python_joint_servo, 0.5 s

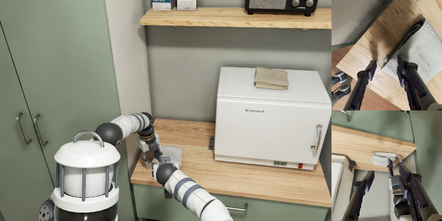R joints 141 10 85 101 -97 -44 49, 428 176 1011, 44 66 -61, -83 56 0, 55. L joints 159 -2 -29 82 26 -55 -130, 497 362 885, 12 4 -99, 99 -9 12, 45. Torso joints 388. Camera -68 -513 1798, 50 68 -53, 79 -62 -4
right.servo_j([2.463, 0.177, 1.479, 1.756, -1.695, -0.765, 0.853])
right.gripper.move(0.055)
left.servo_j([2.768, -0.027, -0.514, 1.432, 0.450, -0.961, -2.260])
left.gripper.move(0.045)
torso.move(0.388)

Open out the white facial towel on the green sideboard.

right.servo_j([2.467, 0.177, 1.482, 1.756, -1.691, -0.768, 0.851])
left.servo_j([2.735, -0.023, -0.516, 1.355, 0.451, -0.999, -2.236])
left.gripper.move(0.006)
torso.move(0.386)
